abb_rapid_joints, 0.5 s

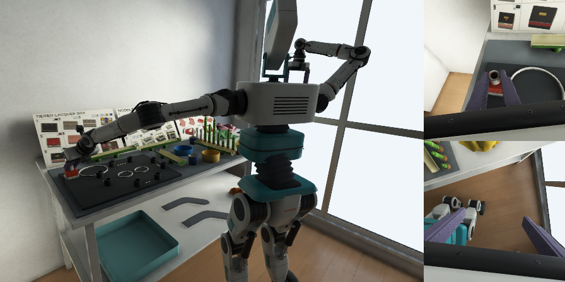R joints 6 133 26 107 -38 102 -149, 300 -322 1225, 0 0 -100, 0 -100 0, 128. L joints 106 108 -128 62 -71 18 -15, 308 881 876, 58 49 -64, 65 -76 0, 25. Torso joints 365. Base. Camera -771 600 1285, 90 -34 -28, -34 -94 3
T_ROB_R: MoveAbsJ [6.2,132.9,26.4,107.2,-38.1,101.5,-148.8], vmax, fine, tool0;
T_ROB_R: g_MoveTo 128.0;
T_ROB_L: MoveAbsJ [106.0,107.9,-127.9,62.1,-70.9,18.4,-15.3], vmax, fine, tool0;
T_ROB_L: g_MoveTo 24.7;
Set_torso [364.7];
Set_base [0.0,0.0,0.0];

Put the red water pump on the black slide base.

T_ROB_R: MoveAbsJ [6.1,133.1,26.4,107.2,-38.1,101.5,-148.8], vmax, fine, tool0;
T_ROB_L: MoveAbsJ [108.3,107.5,-130.7,60.9,-68.6,18.4,-17.4], vmax, fine, tool0;
T_ROB_L: g_MoveTo 0.5;
